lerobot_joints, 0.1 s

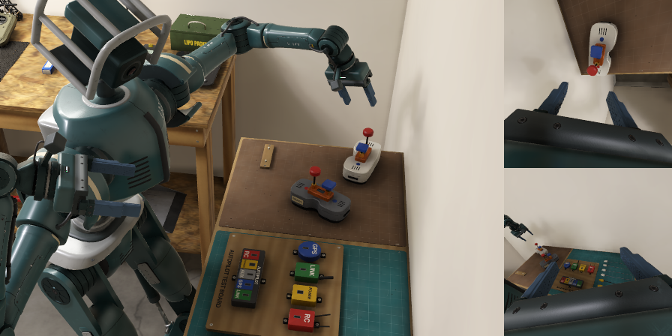R joints 25 69 59 139 -64 90 20, 261 -279 461, 79 54 -29, 58 -81 8, 110. L joints 96 85 -82 99 -107 86 -88, 460 534 225, 36 26 -90, -93 23 -30, 70. Torso joints 412. Base. Camera 774 -985 1162, -30 73 -61, 92 39 1
{"right_j1.pos": 24.6, "right_j2.pos": 68.8, "right_j3.pos": 59.0, "right_j4.pos": 139.0, "right_j5.pos": -63.9, "right_j6.pos": 90.1, "right_j7.pos": 20.5, "right_grip.pos": 100, "left_j1.pos": 95.6, "left_j2.pos": 84.6, "left_j3.pos": -82.2, "left_j4.pos": 99.1, "left_j5.pos": -107.4, "left_j6.pos": 86.2, "left_j7.pos": -87.6, "left_grip.pos": 63, "t1.pos": 412.0, "forward.pos": 0.0, "left.pos": 0.0, "turn_left.pos": 0.0}

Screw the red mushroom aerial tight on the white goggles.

{"done": true}
